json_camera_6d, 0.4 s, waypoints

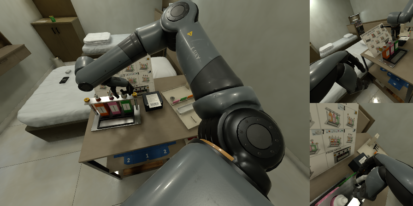R -178 -51 583, 0 67 74, 86 -37 34, 49, tips 17 14 123, 26 79 124, 6 80 125, -13 40 66. L -629 63 293, 34 58 74, -15 81 -57, 12, tips 17 -26 124, 25 -67 125, 6 -44 75, -13 -40 66. Base. Head -38 48. Camera 564, 0 -67 -74
{"right": {"position": [-0.178, -0.051, 0.583], "rotation": [-0.507, -0.639, 0.579, 0.862, -0.373, 0.343], "gripper": 0.049, "thumb": [0.017, 0.014, 0.123], "index": [0.026, 0.079, 0.124], "middle": [0.006, 0.080, 0.125], "ring": [-0.013, 0.040, 0.066]}, "left": {"position": [-0.629, 0.063, 0.293], "rotation": [0.929, -0.082, -0.361, -0.150, 0.807, -0.571], "gripper": 0.012, "thumb": [0.017, -0.026, 0.124], "index": [0.025, -0.067, 0.125], "middle": [0.006, -0.044, 0.075], "ring": [-0.013, -0.040, 0.066]}, "base": [0.000, 0.000, 0.000], "head": [-0.662, 0.837]}

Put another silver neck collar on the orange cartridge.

{"right": {"position": [-0.174, -0.070, 0.559], "rotation": [-0.518, -0.634, 0.574, 0.856, -0.385, 0.346], "gripper": 0.050, "thumb": [0.017, 0.014, 0.123], "index": [0.026, 0.079, 0.124], "middle": [0.006, 0.079, 0.125], "ring": [-0.013, 0.041, 0.066]}, "left": {"position": [-0.629, 0.063, 0.293], "rotation": [0.930, -0.080, -0.359, -0.153, 0.805, -0.574], "gripper": 0.013, "thumb": [0.017, -0.026, 0.124], "index": [0.026, -0.066, 0.125], "middle": [0.006, -0.043, 0.075], "ring": [-0.013, -0.040, 0.066]}, "base": [0.000, 0.000, -0.001], "head": [-0.662, 0.837]}
